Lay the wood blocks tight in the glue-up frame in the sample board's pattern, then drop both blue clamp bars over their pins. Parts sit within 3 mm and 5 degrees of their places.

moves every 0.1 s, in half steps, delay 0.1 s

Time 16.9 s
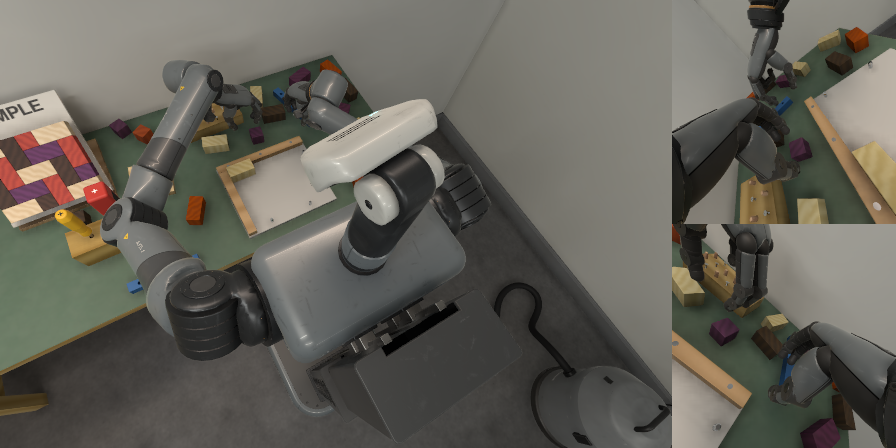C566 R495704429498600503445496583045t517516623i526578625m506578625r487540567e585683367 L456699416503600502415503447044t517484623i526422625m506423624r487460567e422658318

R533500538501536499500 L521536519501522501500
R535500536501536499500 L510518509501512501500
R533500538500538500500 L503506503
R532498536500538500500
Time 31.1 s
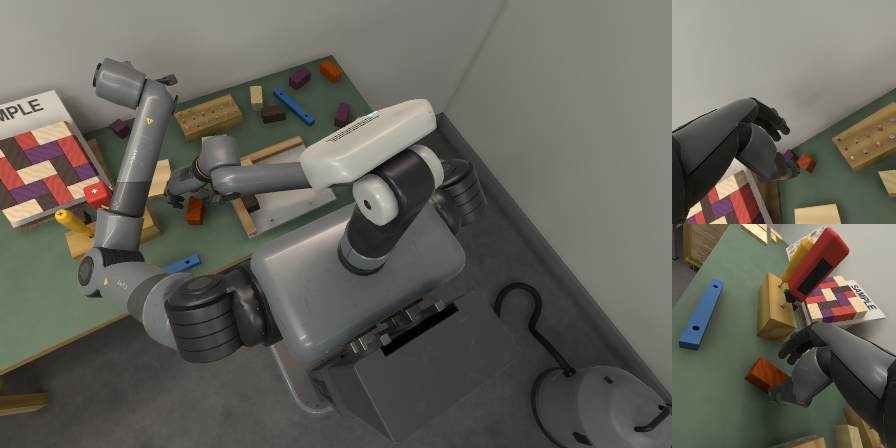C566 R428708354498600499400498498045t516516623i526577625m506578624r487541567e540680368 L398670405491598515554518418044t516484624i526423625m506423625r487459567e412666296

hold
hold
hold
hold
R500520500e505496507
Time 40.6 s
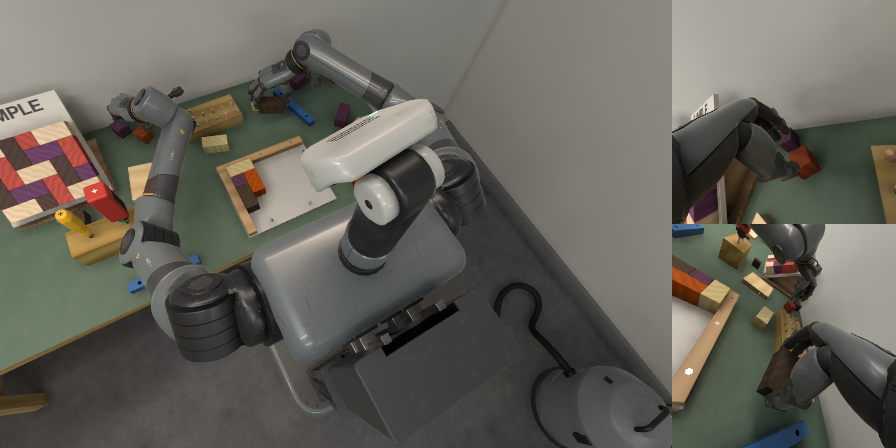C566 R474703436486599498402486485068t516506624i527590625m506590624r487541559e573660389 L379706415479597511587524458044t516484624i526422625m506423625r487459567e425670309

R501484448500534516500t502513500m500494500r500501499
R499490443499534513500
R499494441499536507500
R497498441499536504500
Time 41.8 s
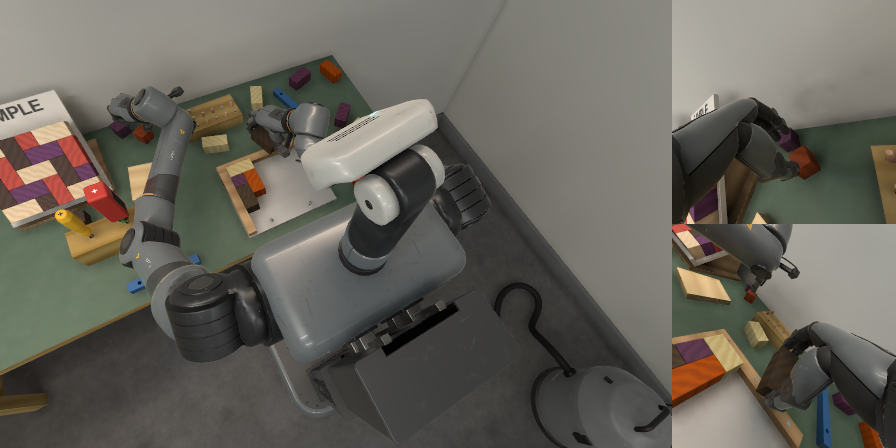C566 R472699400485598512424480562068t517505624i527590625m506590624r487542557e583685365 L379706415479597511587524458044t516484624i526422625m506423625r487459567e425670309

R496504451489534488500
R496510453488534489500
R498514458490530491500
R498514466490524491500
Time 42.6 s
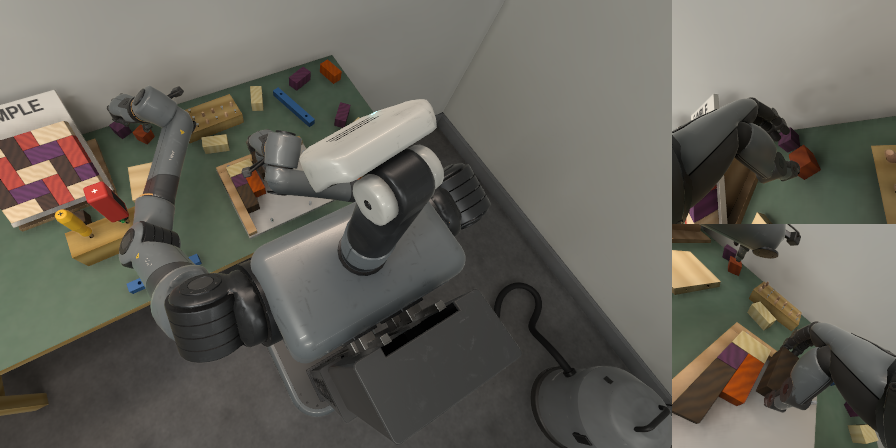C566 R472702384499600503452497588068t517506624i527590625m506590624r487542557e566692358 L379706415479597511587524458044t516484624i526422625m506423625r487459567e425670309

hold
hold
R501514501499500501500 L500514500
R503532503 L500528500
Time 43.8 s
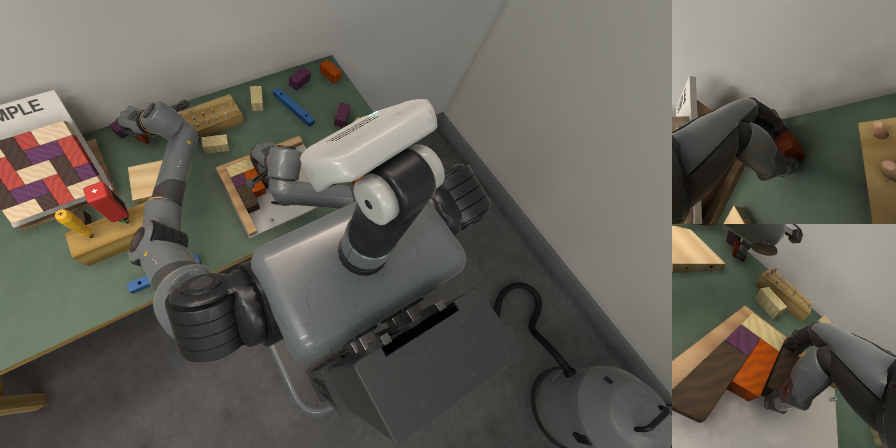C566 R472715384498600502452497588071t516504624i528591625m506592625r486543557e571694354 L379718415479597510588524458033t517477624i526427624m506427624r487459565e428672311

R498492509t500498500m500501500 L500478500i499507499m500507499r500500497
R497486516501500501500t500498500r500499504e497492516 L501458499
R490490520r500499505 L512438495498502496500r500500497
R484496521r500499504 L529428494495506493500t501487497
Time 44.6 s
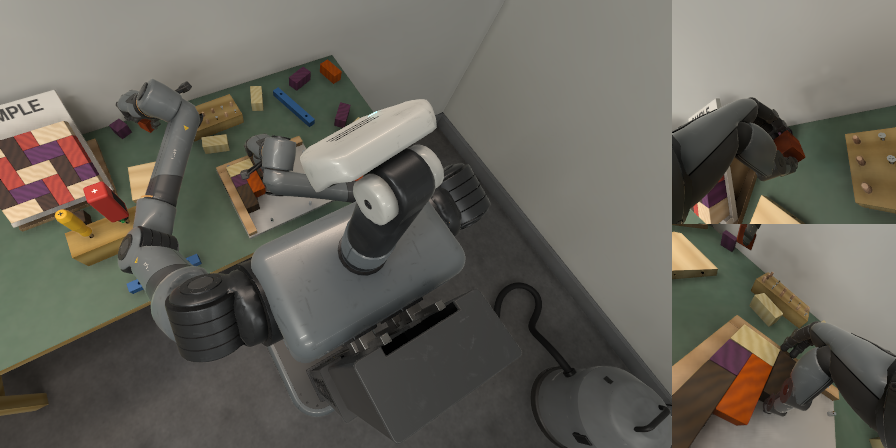C566 R468714389498600503452497588078t516499623i528594625m506594625r487541562e567692358 L391700413487599508585515450032t516477623i526428625m506428625r487459559e424672307

R506478490 L602494478494518492500
R511460494500496500500t501503500i500497500m500497500r500499505 L603500477497518495500
R540456503497488497500t500507500i499491500m500492500 L605502475497518497500
R573462517493478493500t500512500i499487500m500488500 L605502475499518499500
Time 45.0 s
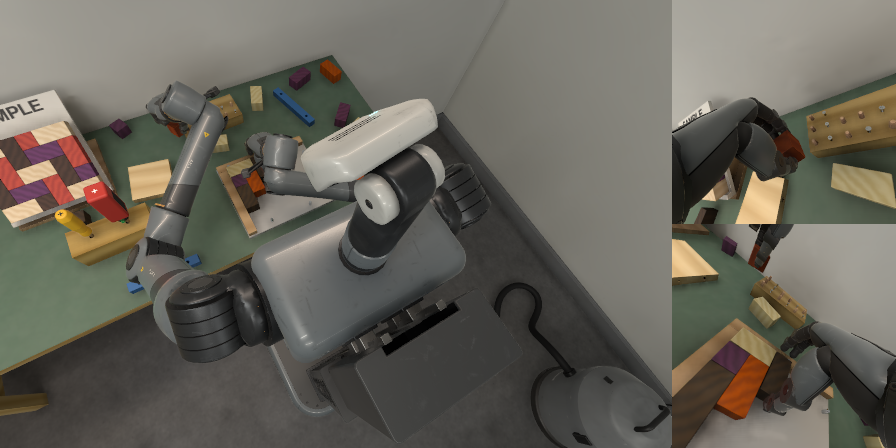C566 R470709388498600503451496587076t517501624i528593625m506593625r487541563e568692358 L413697408494600506578508438032t516477623i526428625m506428624r487458557e427677303

R594478533491470495500t500512500i499488500m500488500 L606500477501518501500e515520486
R599492545493468496500t500502500i500499500m500499500 L608500478503518503500
R597498554496468496500t500506500i500497500m500498500r500500499 L603502477502518504500
R593498558497470495500t500502500i500497500m500497500r500501500 L602500476504518504500
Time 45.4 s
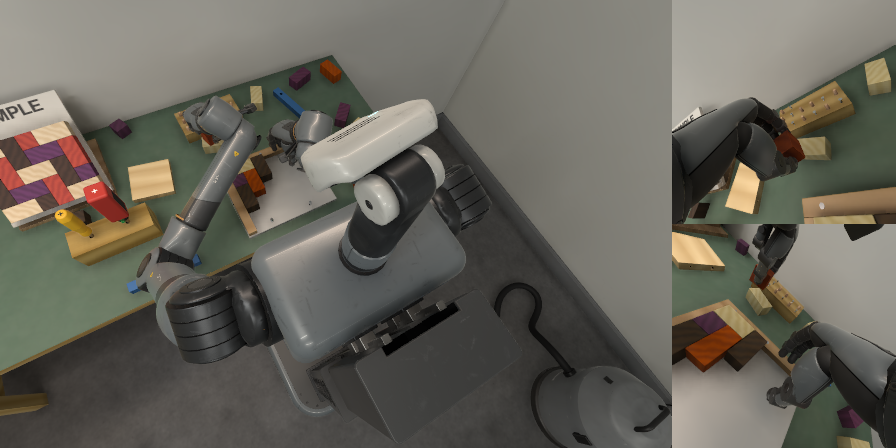C566 R488704394501600497434503575052t517512624i527580625m506581625r487540567e586689359 L436697402493600507569510428032t516477623i526428625m506428624r487458557e430682299

R593500555498472496500t500504500m500495500 L602500476506518505500
R597500551499474499500t500502500m500498500 L602502476509518505500
R602500542500476500500t500508499i500496500m500496499r500500498 L602508476509518505500e517512493
R605500529501476501500t500501500i500499500m500499500r500499500 L595514477509518505500
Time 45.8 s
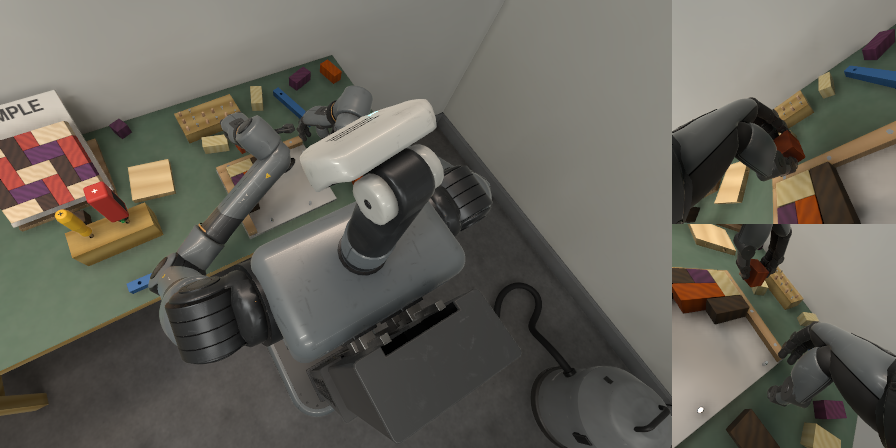C566 R510704406504600496419506558046t517515624i526578625m506578625r487541567e605680357 L459698397490599513558517420032t516477623i526428625m506428624r487458557e436687297

R607500515501476501500t500499500i500501500 L571518483509514505500
R609500503501476501500i500502500 L546518487506508502500
R609500492502476504500 L522512493501504501500
R608502484502474504500 L507504498
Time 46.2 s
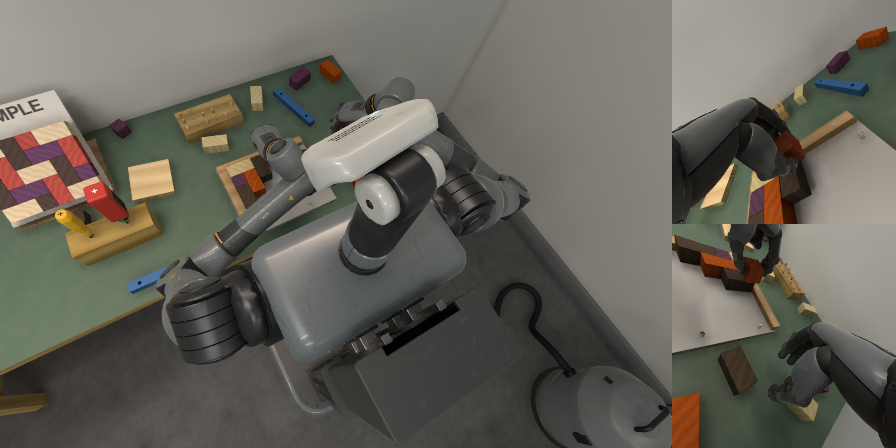C566 R534703410503600498409504542044t517517623i526577625m506577625r487540566e621670346 L476701394488597521549524416032t516477623i526428625m506428624r487458557e439689296

R605510475502472504500e534482426
R597518472502472504500
R575522476500478503500
R550522486499484501500
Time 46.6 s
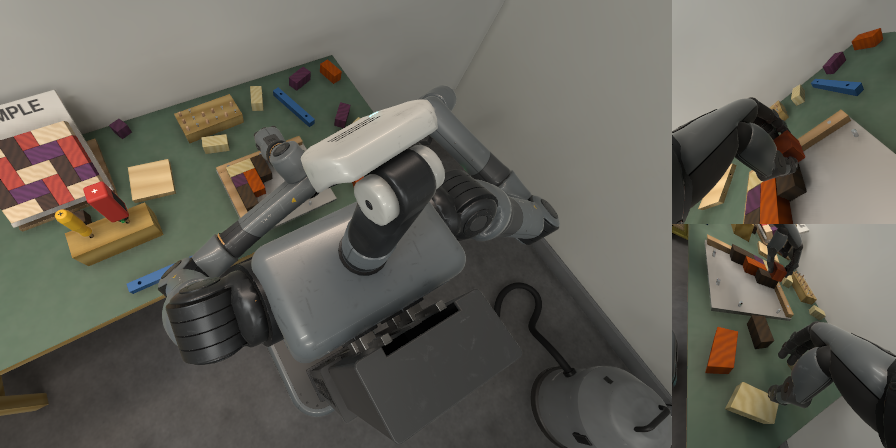C566 R557705405499600500403499523045t517516623i526578625m506577625r487540567e630665329 L477702393488597521548524416032t516477623i526428625m506428624r487458557e439689296

R525516493497490500500
hold
R500502500
hold
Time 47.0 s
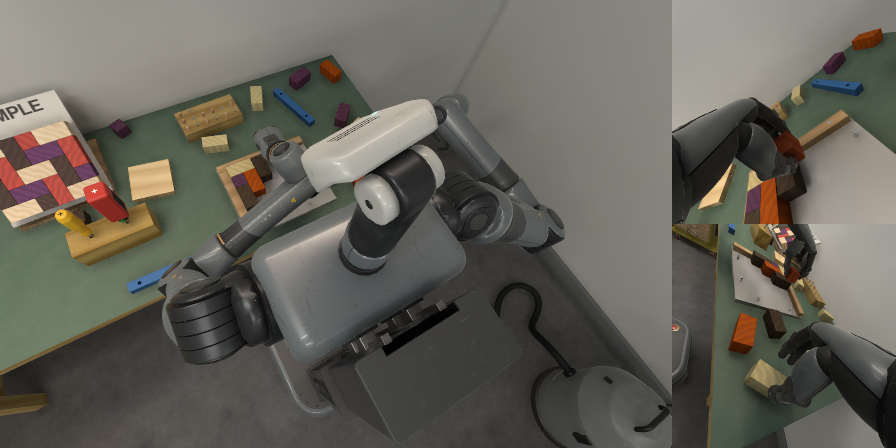C566 R563708403498600500401498515045t517516623i526578625m506577625r487540567e631665325 L476702393488597520548524416032t516477623i526428625m506428624r487458557e439689296

L500502500
L501516499500502500500
L501530499500504500500
L499544499
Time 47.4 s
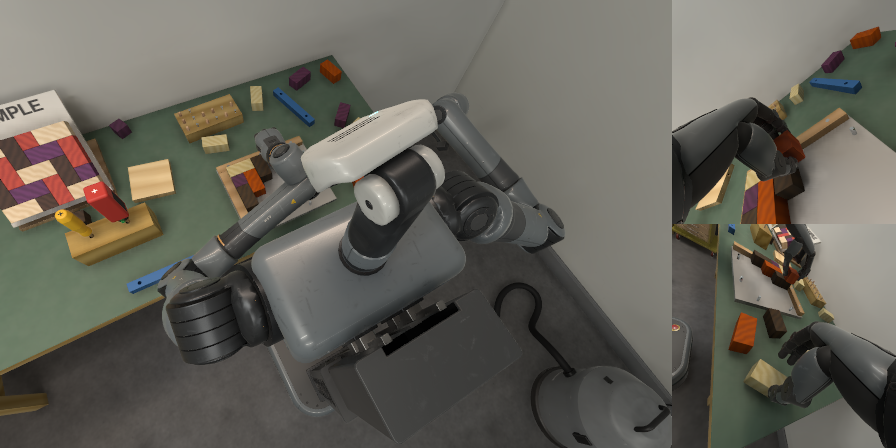C566 R563708403498600499401498515045t517516623i526578625m506577625r487540567e631665326 L477704393488597520547524415032t516477623i526428625m506428624r487458557e439689295

R500502500 L499554499t501491498i500505499m500504499r500499500
R503520500 L499548499t500497500i500502500m500502500e494502486
R503540500t500503500i500497500m500497500 L499530499t500501500i500499500m500499500r500501500
R503546500t500509500i499492500m500491500 L499514499t500501500i500498500r500501500
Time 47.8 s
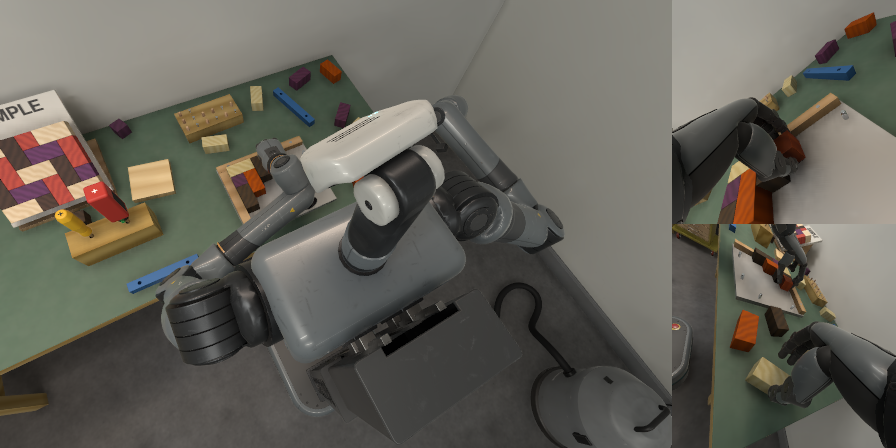C566 R564712403498600499401498515045t517516623i526577625m506577625r487540567e630665325 L476715393488597521546524415033t516478624i526428625m506428625r486457557e438690292

R501542499t500502500i500497500m500498500 L500504500t500501500i500498500m500498500
R500522500t500505499i500498499m500498499r500501499 Lt500502500i500497500m500498500
R500506500t501509498i500496499m500496498r500500497 L500498500499500499500m500498500
Rt501514497i500494499m500493498 L499490504490500494500t500502500i500499500r500500501
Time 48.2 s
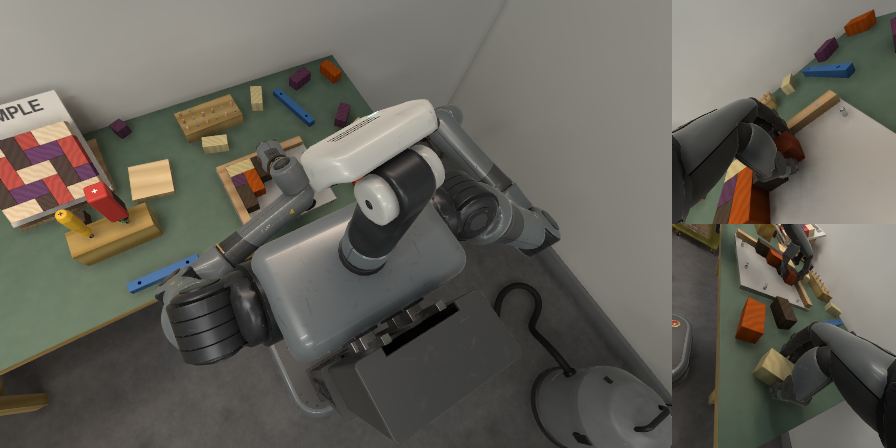C566 R564719403498600499401498515035t517522623i526573624m506572624r487540566e629667325 L476716393488597520546524415038t516480624i526425625m506426625r487459557e438690292

R499496499t501512498r500500497 L497482513481498488500r500501505
R500478500r500500497 L489486522480498490500t501501500r500502506
R499456501i500494499r500500497 L482494527485500492500r500501506
R485436508500506500500r500500497 L482498524493500496500r500500504
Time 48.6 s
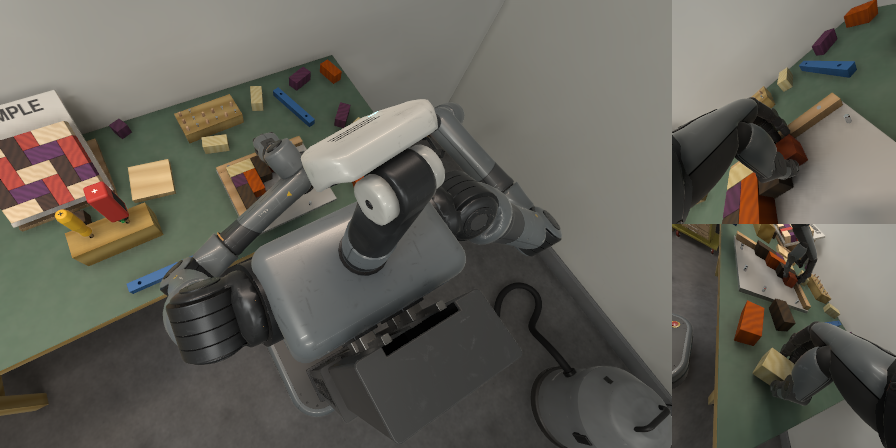C566 R564715403498600499401498515032t517524623i526572624m506571624r487540562e630667325 L475713396495600508549509413040t516482624i526425625m506425625r487460562e440689296

R465426515500512500500r500500497 L485498516
R439434526500522500500 L495498503
R419452537500530500500r500501498 L502494491
R405476538499534501500 L504478490
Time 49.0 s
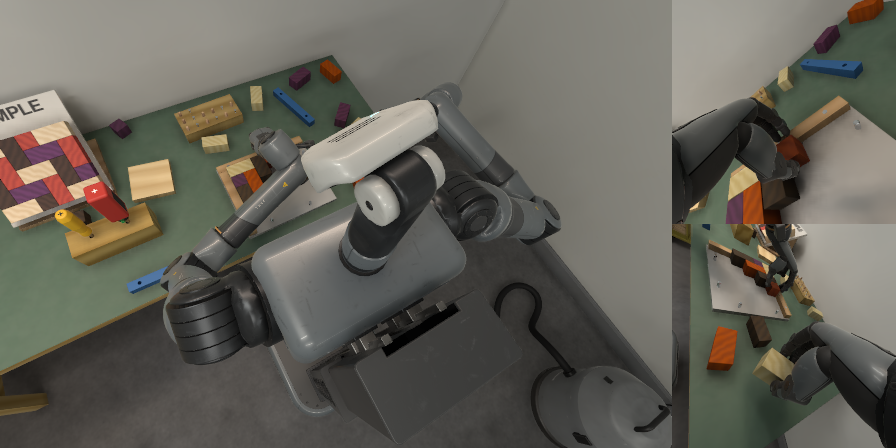C566 R554701408498600500404498527032t517523623i526572624m506571624r487540559e630665331 L473713398496600506549507413041t517483624i526425625m506425625r487460565e440688299

R396492536501534501500 L502458494500502500500t500502500i500497500m500497500r500500501
R394498529501534501500r500501499 L493442499500512500500t500508500i501492500m500491500e479484511
R392498519501534501500e441538563 L482428502500526500500t500514500i501487500m500486500r500500502
R394500496501534501500 L471424506500532500500t500517500i502484500m500484500
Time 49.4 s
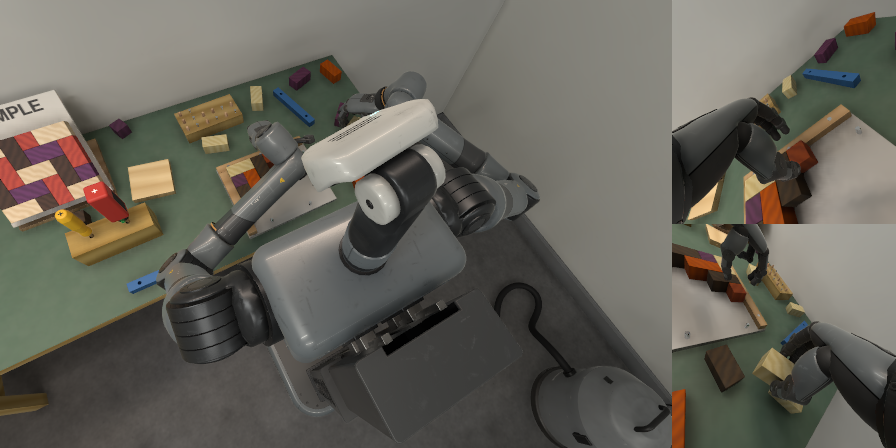C566 R532699415498600500414498552032t517523623i526572624m506571624r487542557e623668347 L472702397497600507543507410050t517487624i527419625m506419625r487460565e438687300

R392502474501534501500 L469424507499536499500t500513500i501488500m500488500
R397502457501534501500 L471422509499538499500
R401500449501534501500 L471422509500538500500
R405502448500534500500 L471424509500536500500i500499500
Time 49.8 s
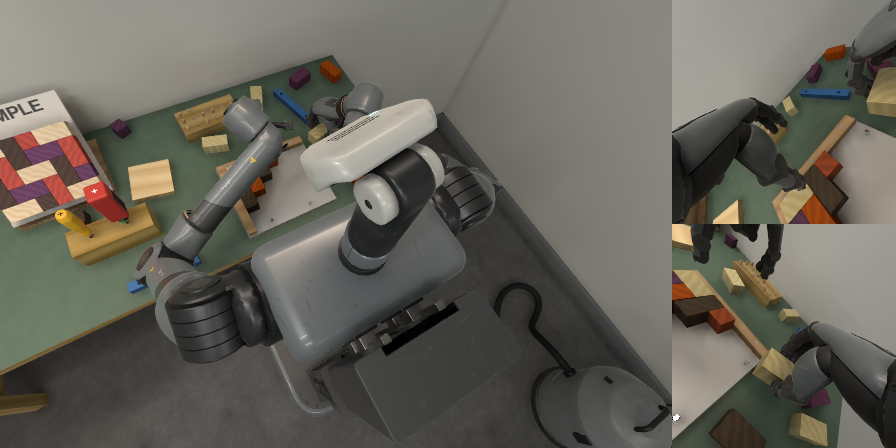C566 R509699409498600501431498572032t517523623i526572624m506571624r487542557e608678356 L466685399499600507516507402080t517502624i528405625m506405625r487460567e430680302

R411506450500534500500 L471424509500536500500
R431512460501526501500 L468424509500536500500
R453516472501518501500 L469424510499538499500
R478510486 L472422510499538499500
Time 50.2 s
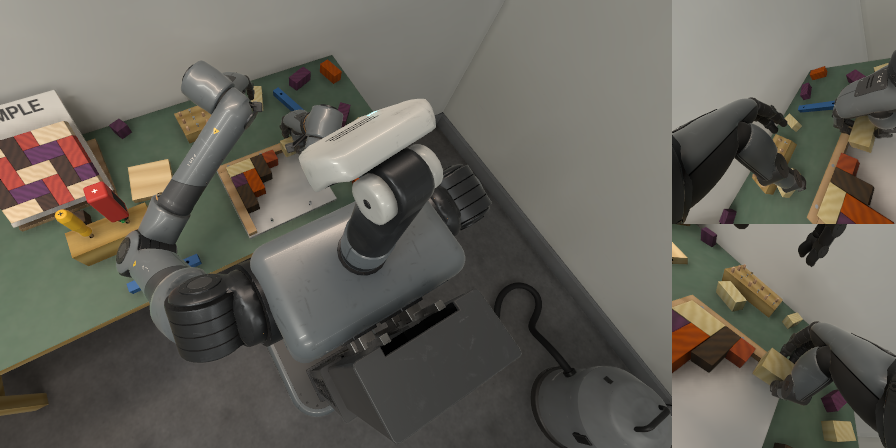C566 R491701400498600502449497586032t517523623i526572624m506571624r487542557e588687360 L459668401501600507488507401081t517502624i528405625m506405625r487460567e423672306

L474424509500536500500
R503500500499500501500 L478438507500530500500
L483452504500522500500
R500500500500500500500 L490472502500512500500
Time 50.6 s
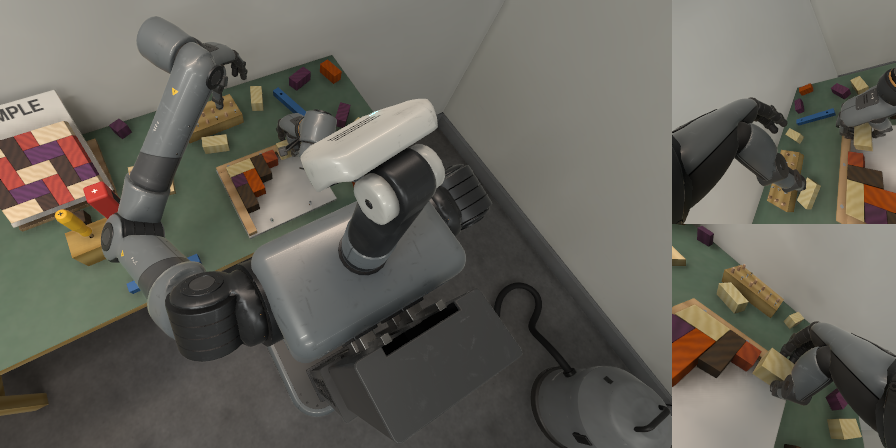C566 R490702399498600502451497587032t517523623i526572624m506571624r487542557e585688360 L454653403502600506463506407081t517502624i528405625m506405625r487460567e419662311

hold
hold
hold
hold
R500514500501498499500
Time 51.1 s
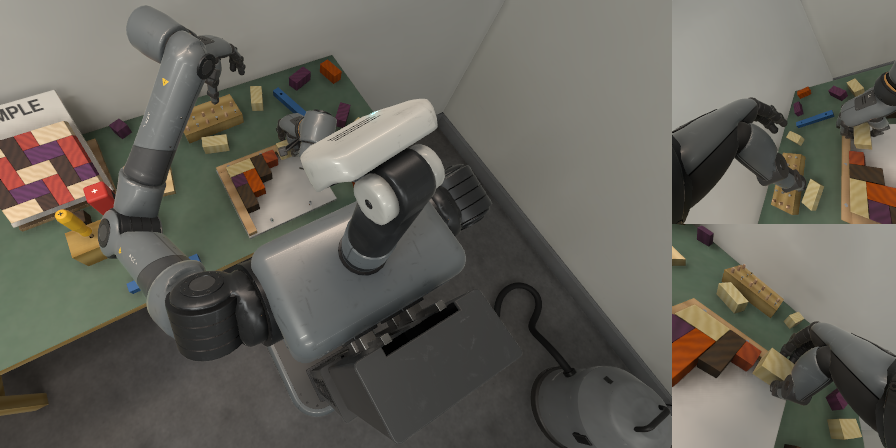C566 R490702399498600502451497587032t517523623i526572624m506571624r487542557e585688360 L453651403503600506460506408081t517502624i528405625m506405625r487460567e419660313

R500530500
R500544500501498499500
R500550500t500508498i500496499m500496499r500501499
R499542499t500503500i500499500m500499500r500501500
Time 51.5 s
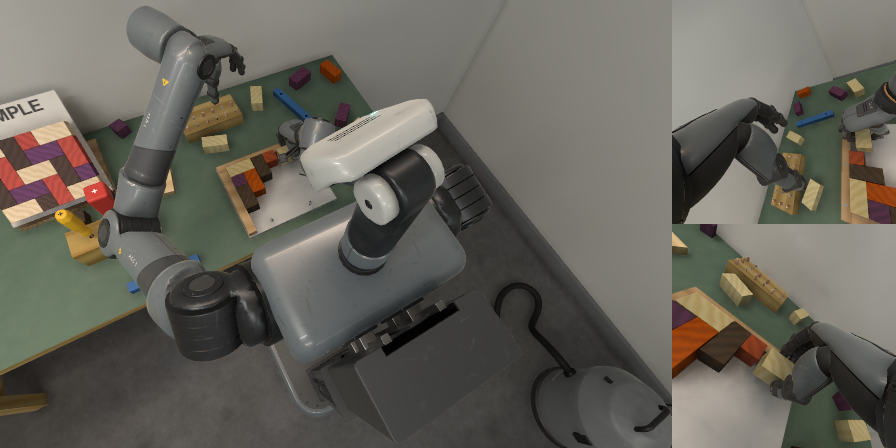C566 R490710399499600503449497586032t517523623i526572624m506571624r487542557e587689358 L453651403503600506460506408081t517502624i528405625m506405625r487460567e419660313

R497530497t500499500i500501500m500501500r500499500
R499512499t500499500i500501500m500501500r500499501
R500502500t500498500i500502500m500502500
Ri500502500m500502500
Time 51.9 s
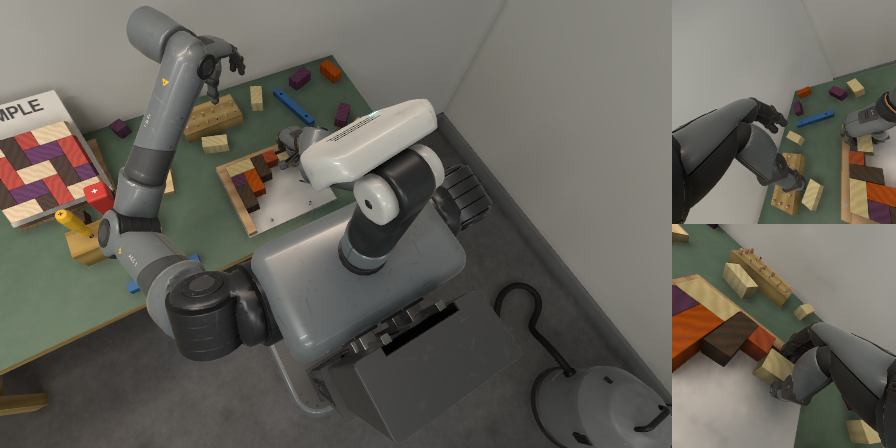C566 R489715399499600503449497586035t517521623i526573624m506573624r487542557e588689356 L453651403503600506461506408081t517502624i528405625m506405625r487460567e419660313

R499498501
R498494509501504501500t500498500r500499502
R497490516503506503500m500501500r500499505
R490492520503504503500
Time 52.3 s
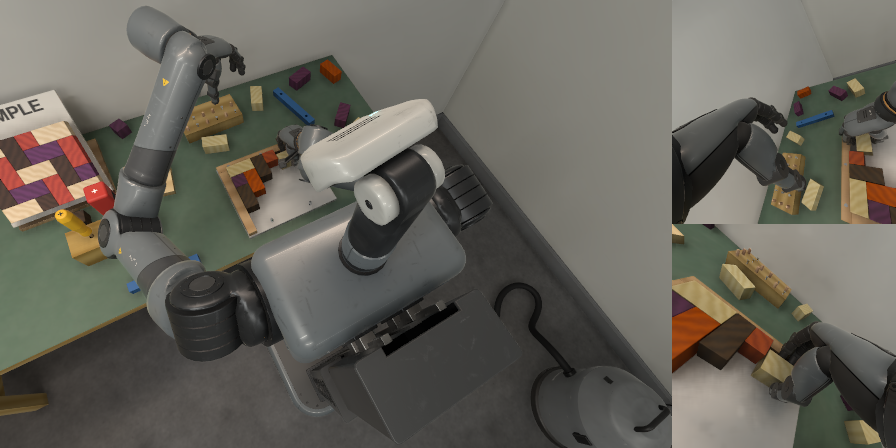C566 R489714400498600504451496587039t517519623i526575624m506575624r487541558e587690356 L453651403503600506461506408081t517502624i528405625m506405625r487460567e419660313

R483496522
R486498519
R489498512
R497500500
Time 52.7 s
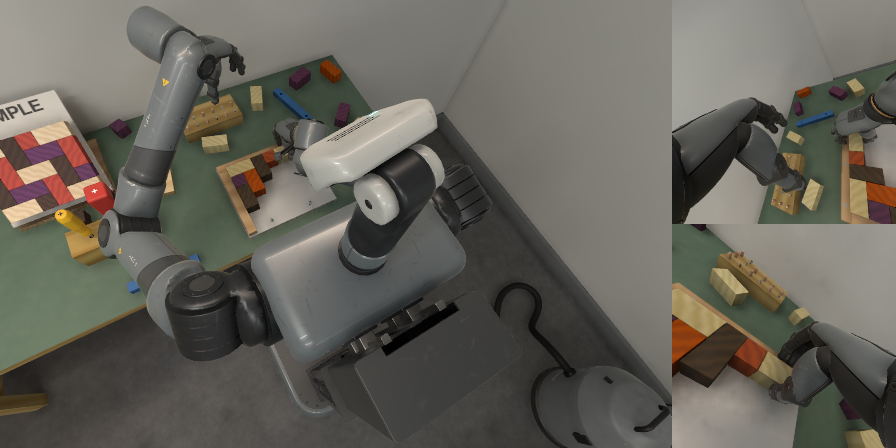C566 R486714404498600505452495588041t516518623i526575624m506575624r487541562e584689358 L453651403503600506461506408081t517502624i528405625m506405625r487460567e419660313

R505498491
Rt501502500
R503500497r500500501
Rr500500503
